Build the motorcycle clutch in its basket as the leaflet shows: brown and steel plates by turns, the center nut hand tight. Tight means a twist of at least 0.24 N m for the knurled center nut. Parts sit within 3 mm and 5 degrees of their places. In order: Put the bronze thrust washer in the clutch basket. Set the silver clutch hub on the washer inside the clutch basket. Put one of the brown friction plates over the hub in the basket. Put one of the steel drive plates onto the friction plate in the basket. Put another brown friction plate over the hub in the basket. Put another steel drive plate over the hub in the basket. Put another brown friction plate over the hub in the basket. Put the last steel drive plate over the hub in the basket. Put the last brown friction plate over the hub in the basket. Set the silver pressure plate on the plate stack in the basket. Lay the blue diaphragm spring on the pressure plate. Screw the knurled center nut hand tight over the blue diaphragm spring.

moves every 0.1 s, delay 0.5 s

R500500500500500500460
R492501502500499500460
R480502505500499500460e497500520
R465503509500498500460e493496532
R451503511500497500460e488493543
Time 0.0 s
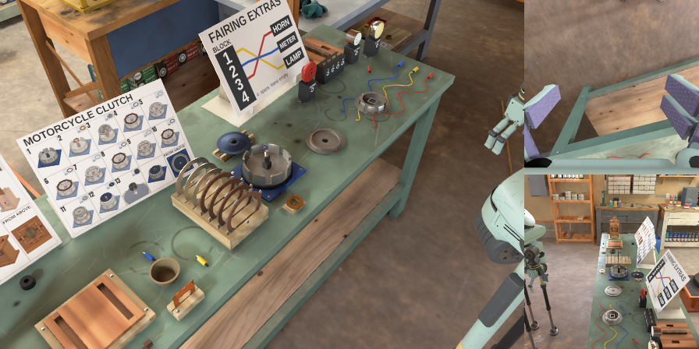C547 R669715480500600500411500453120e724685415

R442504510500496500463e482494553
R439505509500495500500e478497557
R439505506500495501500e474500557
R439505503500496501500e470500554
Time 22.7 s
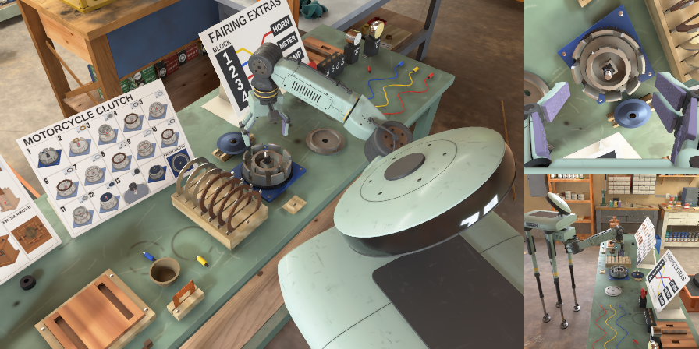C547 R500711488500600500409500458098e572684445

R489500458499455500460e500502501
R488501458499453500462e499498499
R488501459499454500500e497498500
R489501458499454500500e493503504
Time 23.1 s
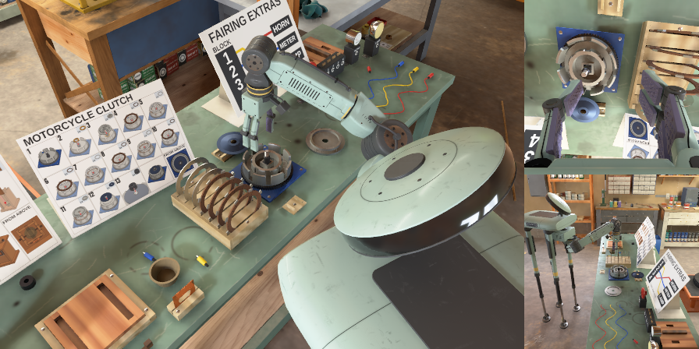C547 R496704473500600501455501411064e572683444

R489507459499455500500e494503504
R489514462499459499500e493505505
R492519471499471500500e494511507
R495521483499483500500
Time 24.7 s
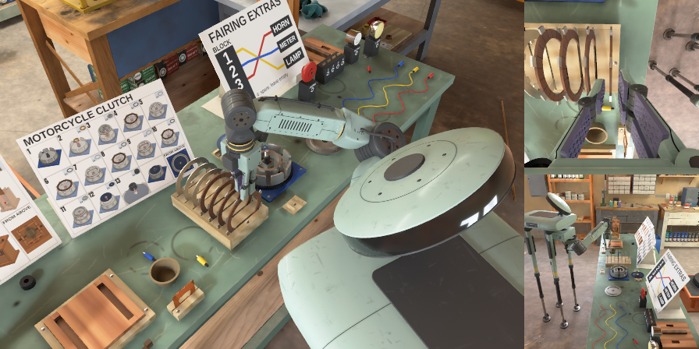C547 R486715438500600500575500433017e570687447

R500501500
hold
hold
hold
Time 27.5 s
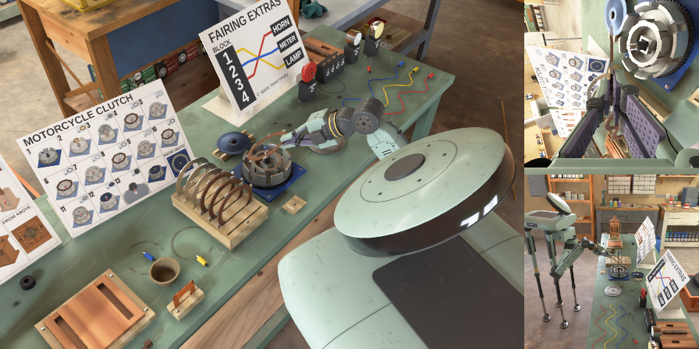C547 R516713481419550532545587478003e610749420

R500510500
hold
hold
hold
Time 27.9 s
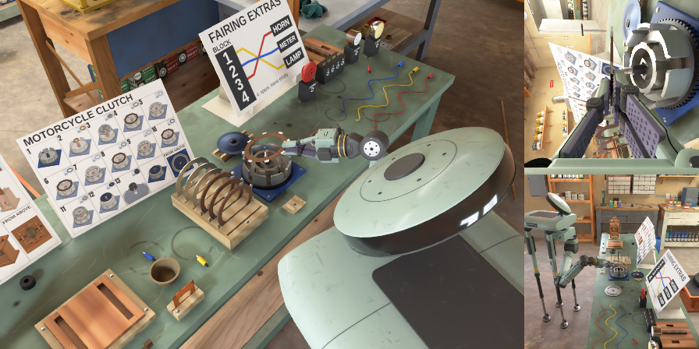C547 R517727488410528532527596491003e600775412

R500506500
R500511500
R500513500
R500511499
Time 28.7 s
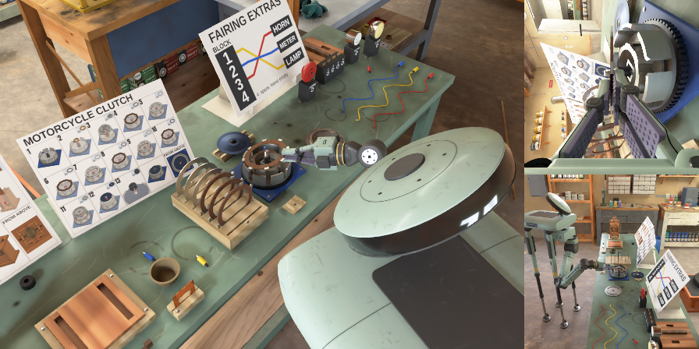C547 R517733488410529532527596491003e597779410

R499500501
hold
hold
hold
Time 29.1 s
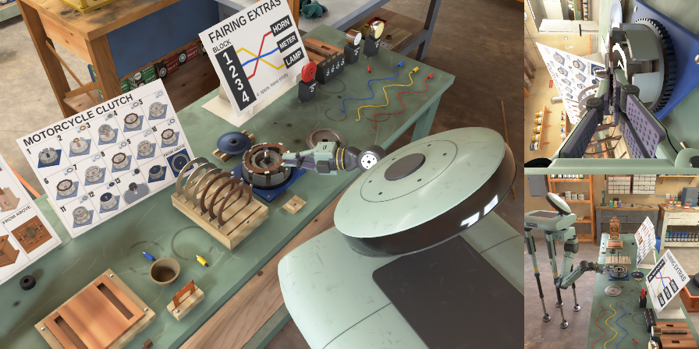C547 R517737488410528532527596491009e595783408

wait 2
R506498498
R511495496
R512489496499500498500
R508481496497500494500e519473511
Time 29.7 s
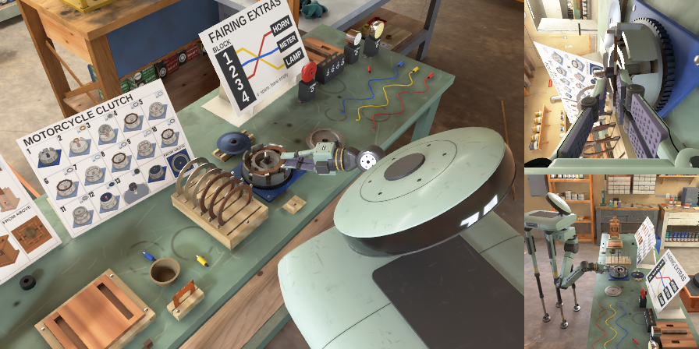C547 R517737488410529532527596491012e596782408

R502464496494501488500e529446526
R494450495490502484505e529422539
R481445491486503481500e521404546
R469452488484505479500e504400546
R457468484483506478500e487405543
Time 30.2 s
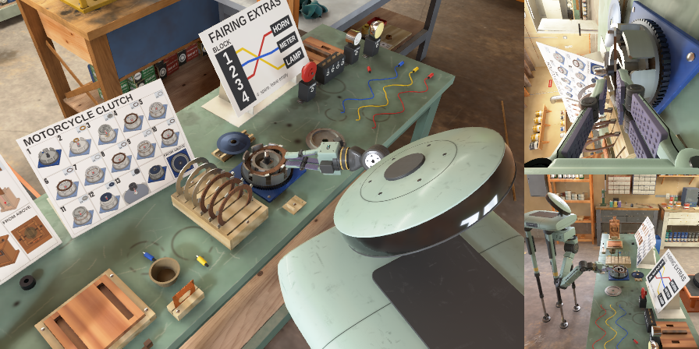C547 R521734486410531531529595490012e600777409

R449485482483506478500
R445495481482506478500e459424535
R444497480482506478500e447430532
R446498480482506479500e436440528
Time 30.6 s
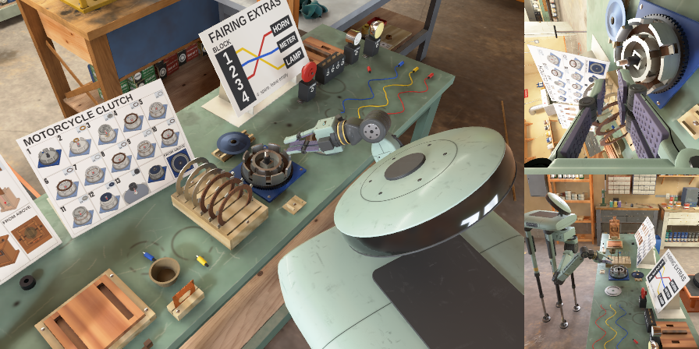C547 R516714484422557527551582474017e608740427

R445500480482506479500e426449524
R445505481483505479500e423460518
R449511482485505481500e427475513
R463518487489504487500e448491509
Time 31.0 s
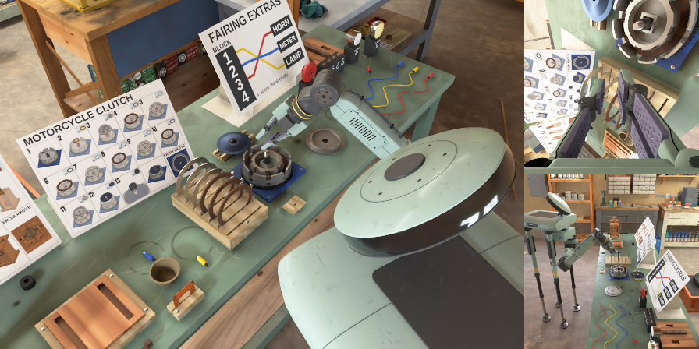C547 R495707476448584514570551451017e591706443

R481521493495502493500
R494516498
R498509499500500500500
R500504501
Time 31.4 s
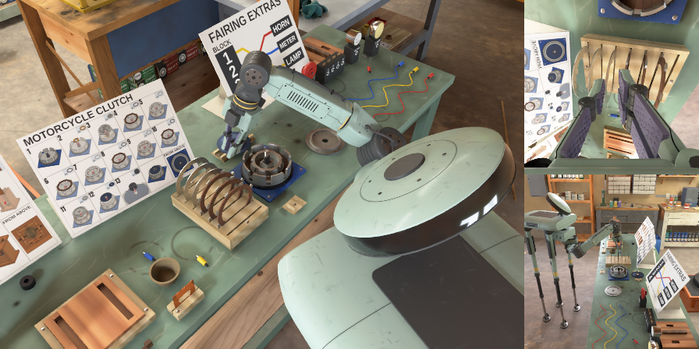C547 R472708467477597493576513436017e559689451

hold
hold
hold
R500506499
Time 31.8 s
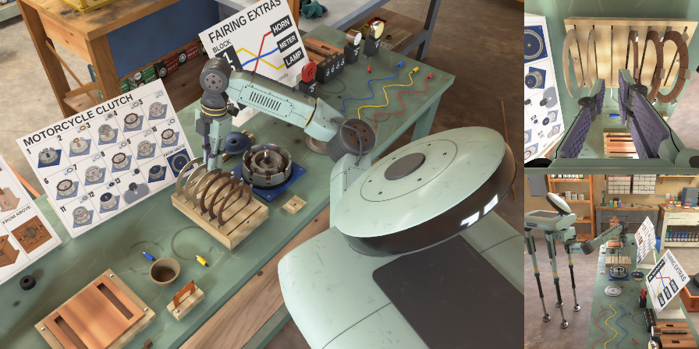C547 R464715464487598486575500434017e552690452

R499512499499500500500
R498514499
R498512498500500500483
R499508498
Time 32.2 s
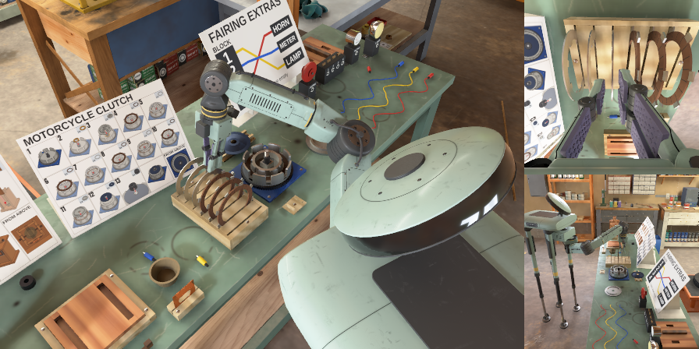C547 R464716465487598486575501434017e553691453

hold
hold
R500500500
hold
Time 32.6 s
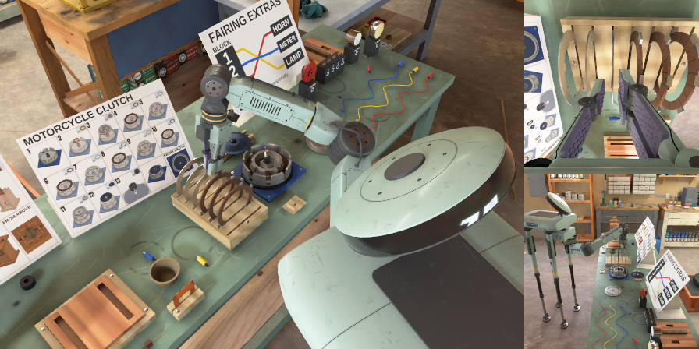C547 R463720464487598485575500433017e553694454

hold
hold
hold
R500486500e497490497
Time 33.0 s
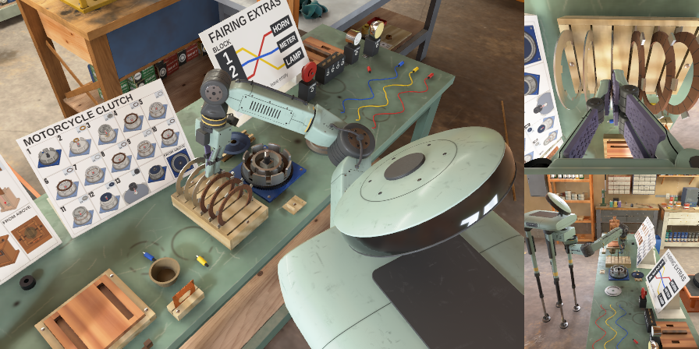C547 R463722464487598485575500433002e553694454

R501472501e494483495
R505462506e493480494
R512463513e496482494
R523468526e502486494
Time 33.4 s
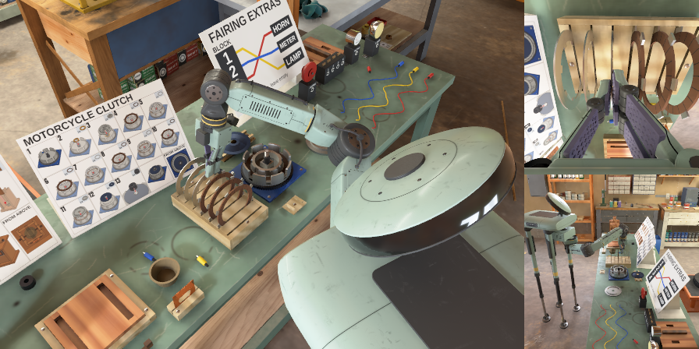C547 R463722464487598485575500433002e553694454

R534474538e508491495
R542479542502499502500e517495495
R544482538505498506500e528499494
R538491522511497513500
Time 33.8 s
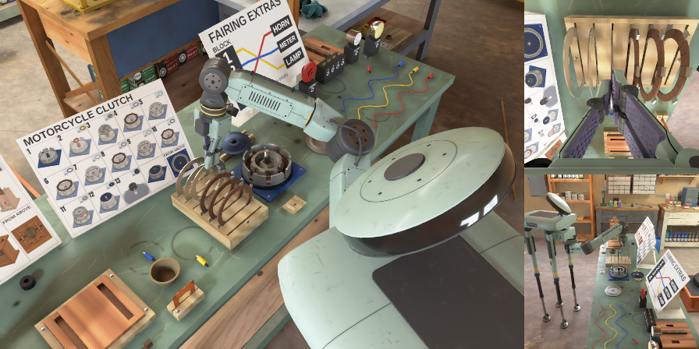C547 R465710466487598486575500433002e552687451

R533499509516497519500
R530505501518496522500
R529507499517495523500
R527510499516495522500e557554481
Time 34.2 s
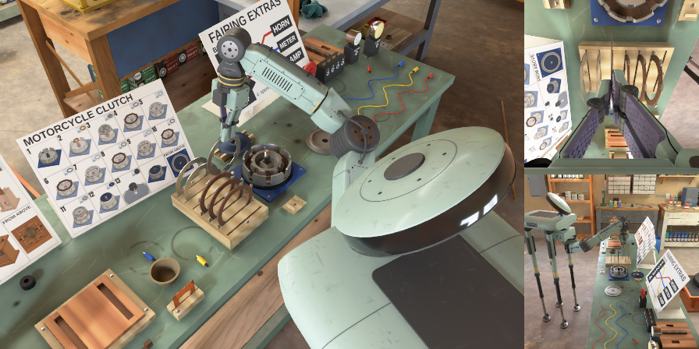C547 R481699483483598488576505435002e558684449

R527513500516495522500e552562476
R527517501516495522500
R527522502517495523500
R526527504517495523500e522589465
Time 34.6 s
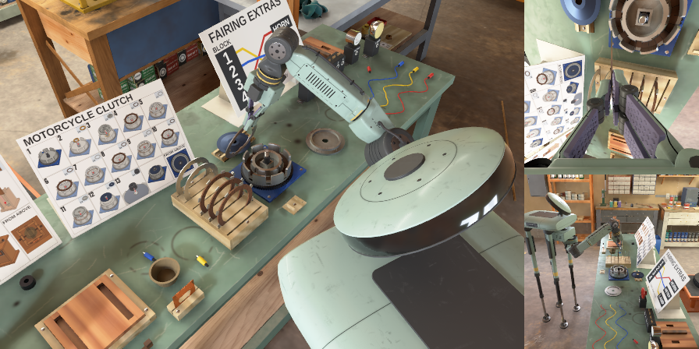C547 R493699485458591507573538443002e586699444

R525528505517495522500
R524533506516495521500
R521537506514496518500
R512535504509497511500e483557470
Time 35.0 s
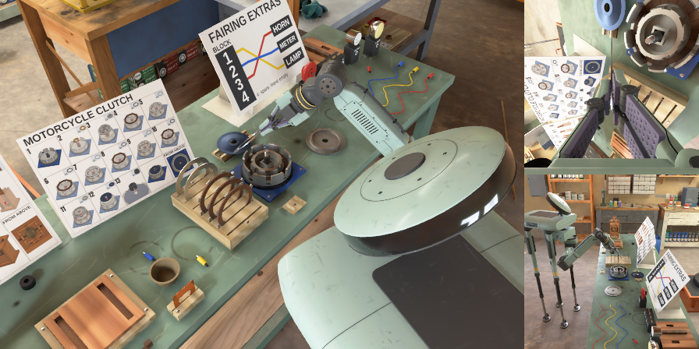C547 R504705485431568523558572461002e604730433

R504529501e488532481
R500518500e495515490
R500509500500500500500e498506495
hold
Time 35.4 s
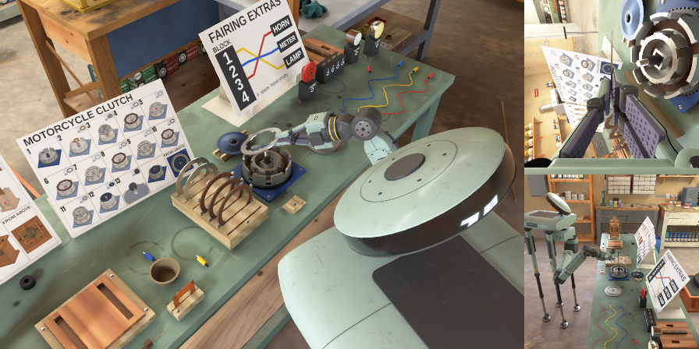C547 R515718487412536531533593485002e603767417

R500501500
hold
R500500500
R500500500
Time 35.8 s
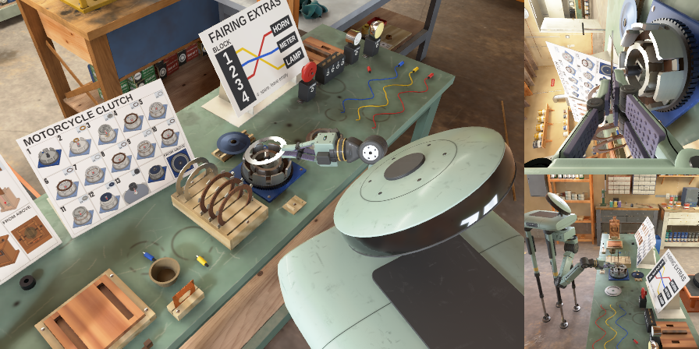C547 R517729488409528531526596491002e600776411

R500505500
R500511500500499500500
R500513500
R500512500
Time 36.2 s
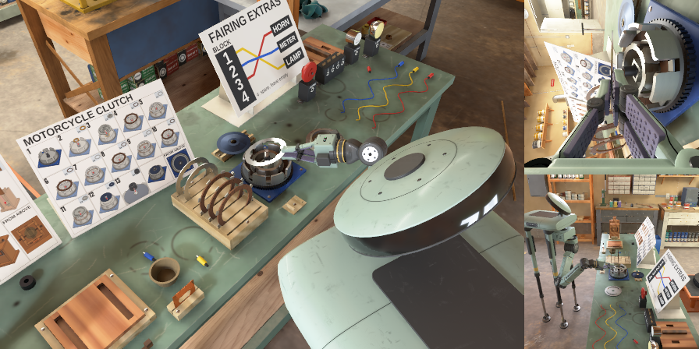C547 R517729488409528531526596491002e600776411

R500510500
R500509500
R501506500
R502503500500500500510
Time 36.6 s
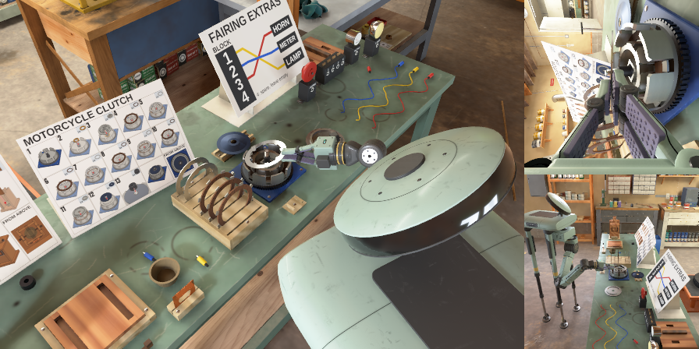C547 R517733488409528530526596491002e598779410

R501500500500500500506
hold
R500500500
R501500500
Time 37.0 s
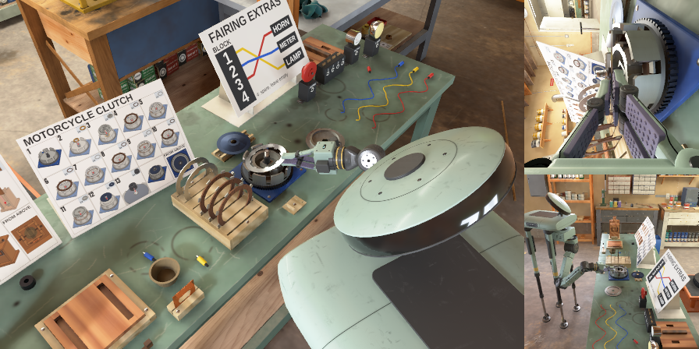C547 R517737488409528531526596491002e597781408

R504499499
R506497497
R508497497
R508497497
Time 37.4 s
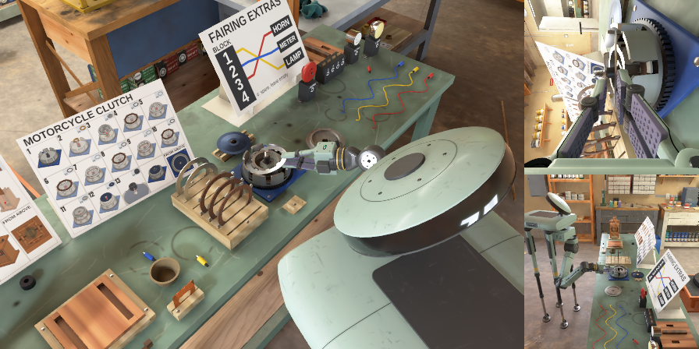C547 R517737488409528531527596491012e597781408

hold
hold
hold
R501487498498500495500e515479509
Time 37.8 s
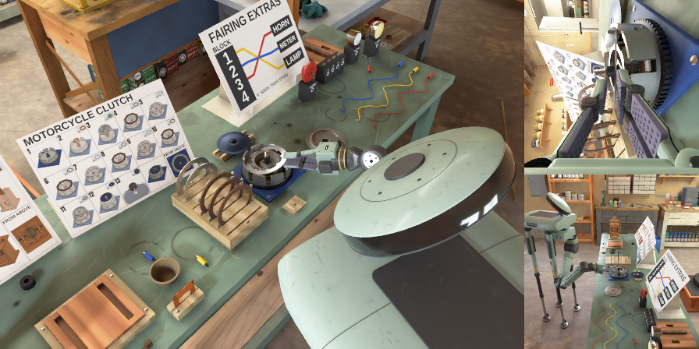C547 R519736487409528531526596491012e598781407

R502474494495501489505
R500466481492504482500
R496467469489506478500
R492472460488507478500e527422518
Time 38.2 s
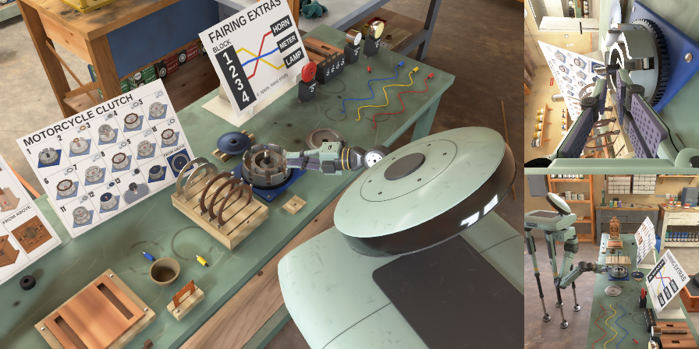C547 R521736487409528531526596491012e598781406

R488476455487507478500
R485479455486507478500
R480481458486507477500
R474484463487507478500e481412524
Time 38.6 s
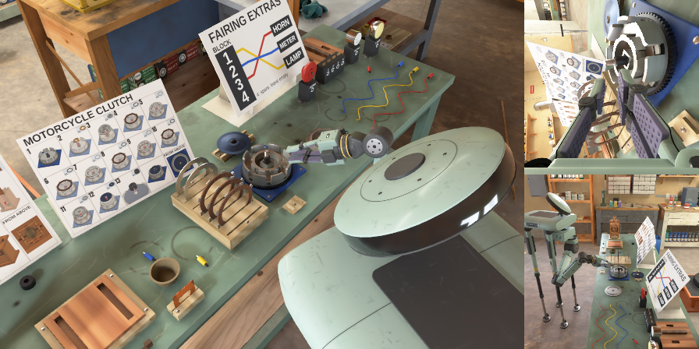C547 R521723480420551531547586479017e610758415

R466487467486508478500e467412526
R457491473486508478500e449417529
R450495478486507478500e433426530
R446498482487507479500e424438526
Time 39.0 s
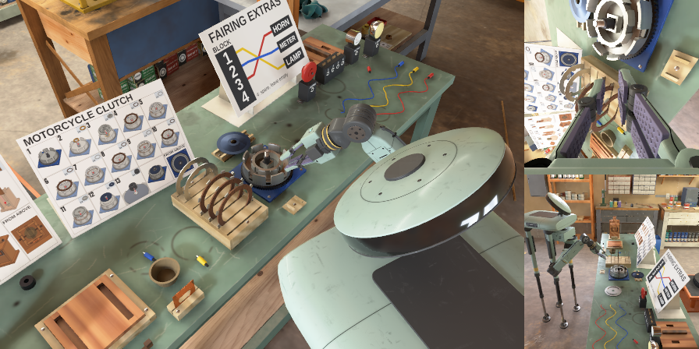C547 R515714461445579526568561459017e614724423

R446499485488507480500
R459505489492505485500e436477519
R476510494495503491500e460502518
R491510498e483510512
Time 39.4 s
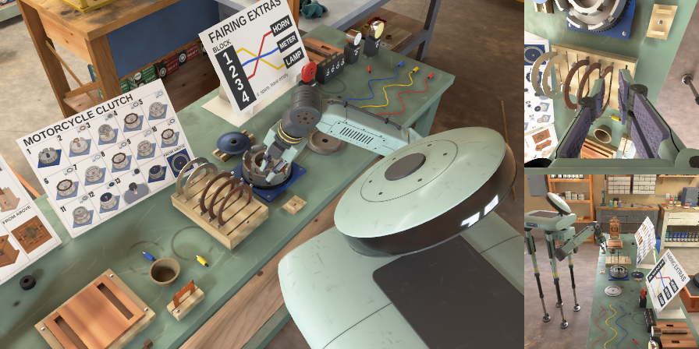C547 R498710449476596513577526442017e594689435

R497507500
R500503500500500501500
hold
hold
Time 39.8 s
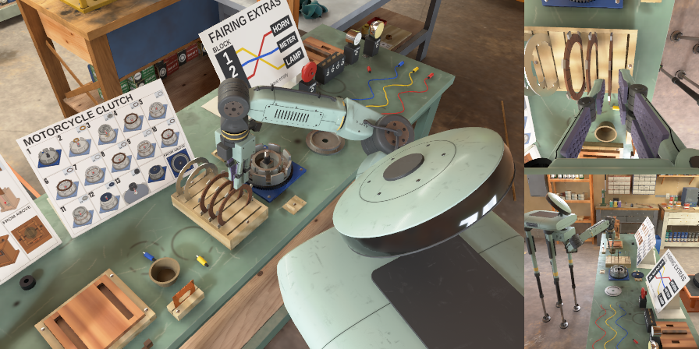C547 R480712444500600501575500434017e567677443

R500500500
R500501500
R500507500
R500513500
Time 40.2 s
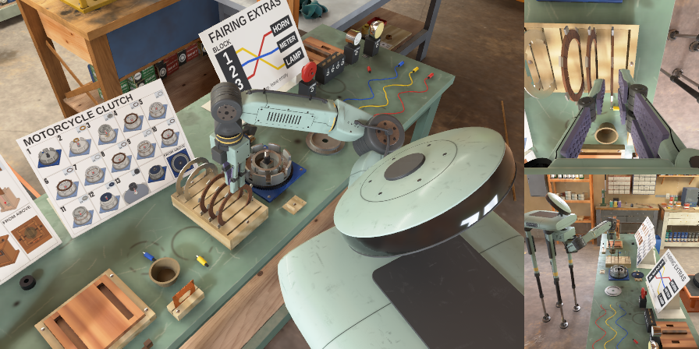C547 R480714444500600500575500434017e566679444

R500514500
R500511500500500500483
R500507499
R500504500
hold
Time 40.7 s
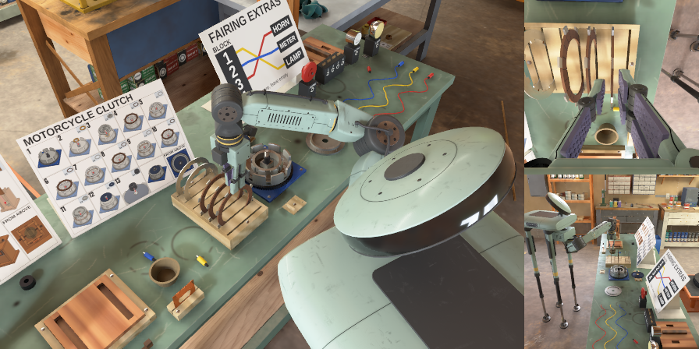C547 R480716444500600500575500434017e567680445

hold
hold
hold
R500487500e498491496
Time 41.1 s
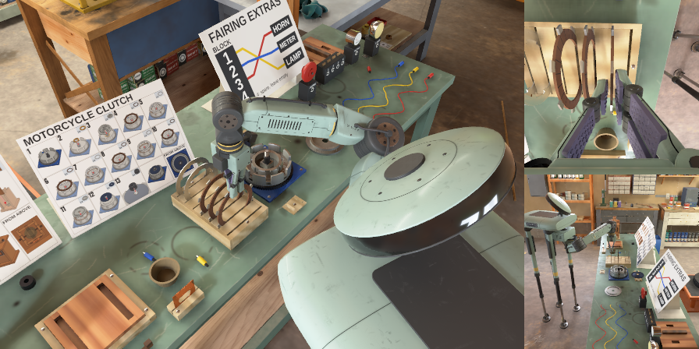C547 R480720444500600500575500434003e567682446

R500473501e496485493
R505462506e498485492
R513463514e502489493
R525469527e512496494
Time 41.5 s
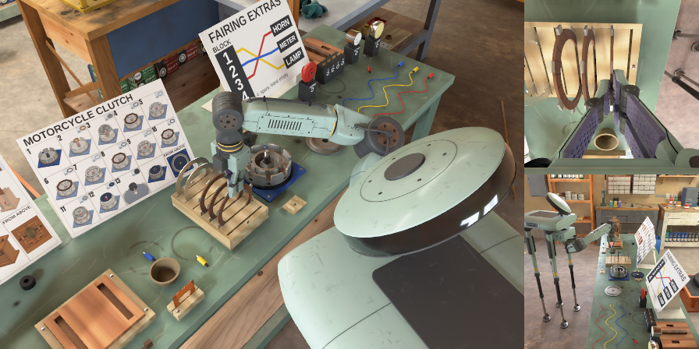C547 R480720444500600500575500434003e567682446

R535477539501500500500e519503495
R541483544502499503500e527509494
R541486542505498508500e533514493
R533493531510496515500
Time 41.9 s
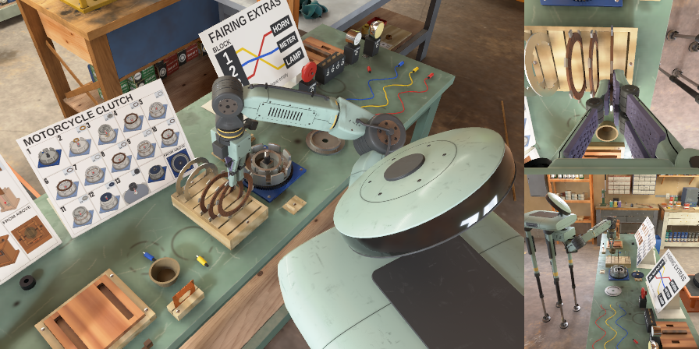C547 R482706447500600500575500434003e567677443

R523500519513494520500e549534489
R518505513515493523500e555535479
R516507512514493523500e552542477
R516511513514492524500e545558481
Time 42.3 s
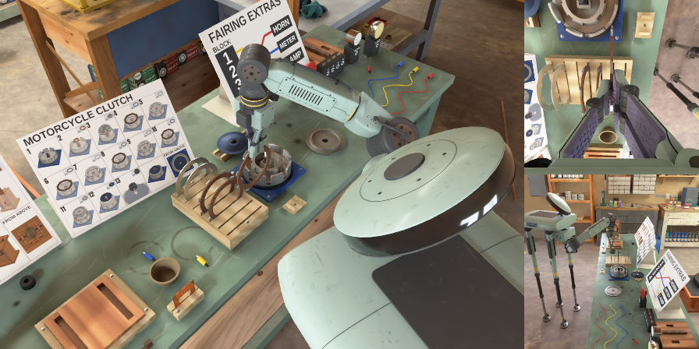C547 R498698464494600503576506435003e578680440

R516514515514492525500e536571484
R515518517514493524500e528580483
R514522518514493524500e517587481
R513526519514492524500e506591478
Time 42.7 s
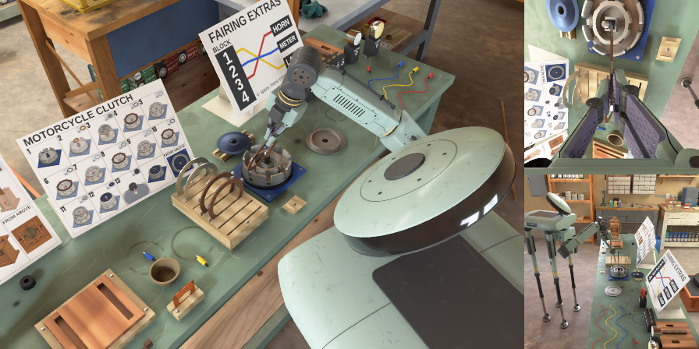C547 R506699471463591520574542447003e599695433

R512530521514492524500e494594475
R510535522513493523500e483592473
R507536520511494520500
R505534512508497512500e473560480
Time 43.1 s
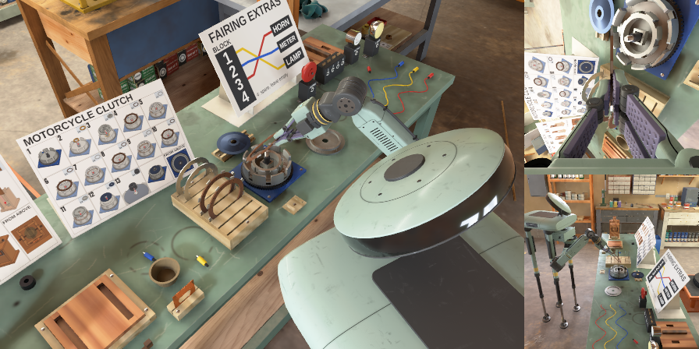C547 R513707478432566531557575466003e611728426

R502529505503499505500
R500519500
R500510500
R500503500
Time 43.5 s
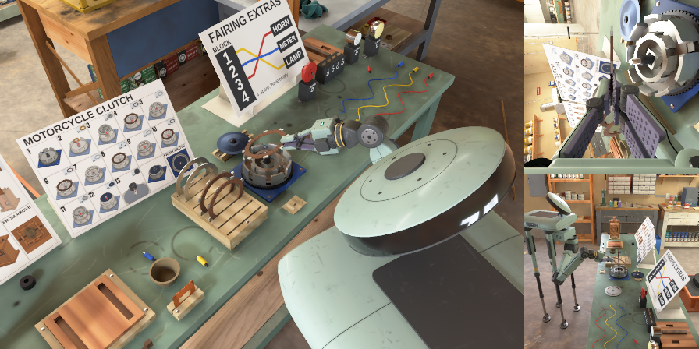C547 R517720487411533532531594488003e605766415

hold
R500500500
hold
R500501500
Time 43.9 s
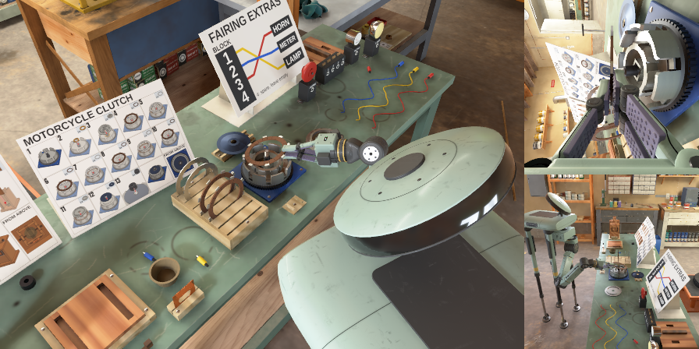C547 R517729488409528532527596491003e599776411

R500505500
R499510500
R499512500
R500512500
R501511500
R501510500500500500510
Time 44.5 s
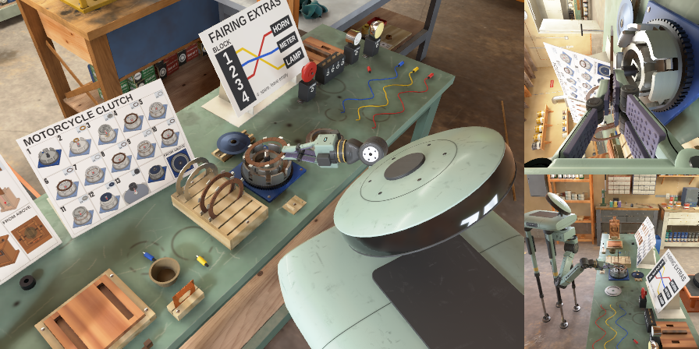C547 R517730488410529532527596490003e599777411

R500506499500500500506
R499503500
hold
hold
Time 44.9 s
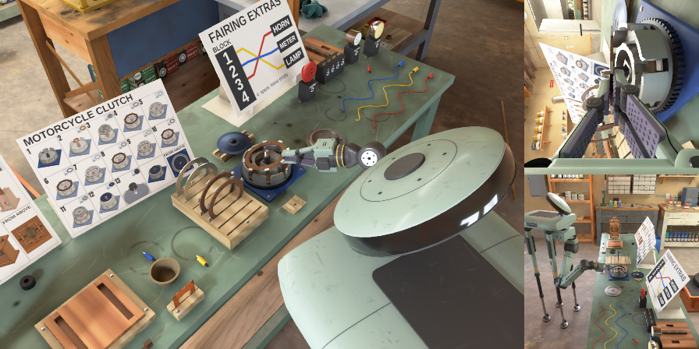C547 R517735488409528532527596490003e597781408

hold
hold
hold
R505498498
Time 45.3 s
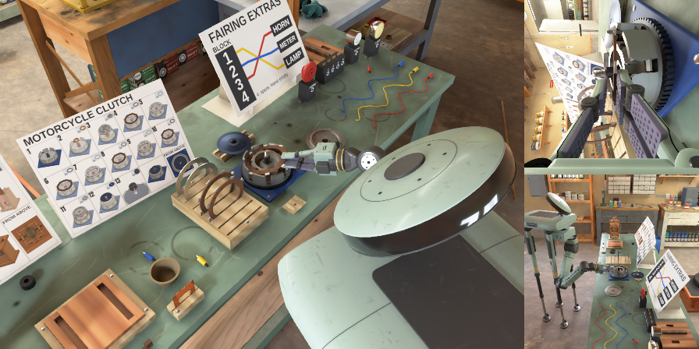C547 R517737488409528532527596491012e596782407

R509496496500500499500
R511490496500500497500
R507484497498500495505e517478509
R497475495494501489500e524456522
R485469493490502483500e525435535
R468473490486503479500e516423545
